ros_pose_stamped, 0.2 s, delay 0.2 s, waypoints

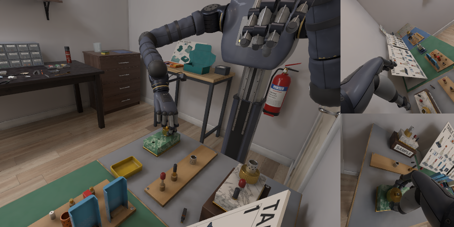R 492 -106 63, 1 0 -100, 45 89 0, 36, tips 14 20 125, 24 71 126, 6 71 126, -10 41 66, -22 39 59. L 610 165 387, 17 0 -99, -99 0 -17, 96, tips 15 12 123, 21 -106 124, 4 -106 125, -13 -107 122, -28 -104 102. Camera 940 250 404, -71 -56 -44, -64 76 7
right_pose: {position: {x: 0.4918, y: -0.1062, z: 0.0627}, orientation: {x: 0.233, y: 0.973, z: 0.002, w: 0.003}}
right_gripper: {position: 0.0356}
right_thumb: {thumb_x: 0.0144, thumb_y: 0.0202, thumb_z: 0.1254}
right_index: {index_x: 0.0241, index_y: 0.0706, index_z: 0.1257}
right_middle: {middle_x: 0.0063, middle_y: 0.0710, middle_z: 0.1262}
right_ring: {ring_x: -0.0100, ring_y: 0.0406, ring_z: 0.0661}
right_little: {little_x: -0.0216, little_y: 0.0394, little_z: 0.0594}
left_pose: {position: {x: 0.6095, y: 0.1646, z: 0.3875}, orientation: {x: -0.705, y: 0.704, z: -0.061, w: 0.062}}
left_gripper: {position: 0.0960}
left_thumb: {thumb_x: 0.0151, thumb_y: 0.0120, thumb_z: 0.1231}
left_index: {index_x: 0.0211, index_y: -0.1056, index_z: 0.1242}
left_middle: {middle_x: 0.0040, middle_y: -0.1062, middle_z: 0.1253}
left_ring: {ring_x: -0.0125, ring_y: -0.1069, ring_z: 0.1215}
left_little: {little_x: -0.0282, little_y: -0.1044, little_z: 0.1022}

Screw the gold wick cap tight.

right_pose: {position: {x: 0.4910, y: -0.1056, z: 0.0616}, orientation: {x: 0.505, y: 0.863, z: 0.000, w: -0.002}}
right_gripper: {position: 0.0190}
right_thumb: {thumb_x: 0.0172, thumb_y: 0.0432, thumb_z: 0.1182}
right_index: {index_x: 0.0228, index_y: 0.0616, index_z: 0.1227}
right_middle: {middle_x: 0.0054, middle_y: 0.0611, middle_z: 0.1217}
right_ring: {ring_x: -0.0100, ring_y: 0.0405, ring_z: 0.0609}
right_little: {little_x: -0.0205, little_y: 0.0394, little_z: 0.0560}
left_pose: {position: {x: 0.6094, y: 0.1649, z: 0.3871}, orientation: {x: -0.705, y: 0.704, z: -0.059, w: 0.058}}
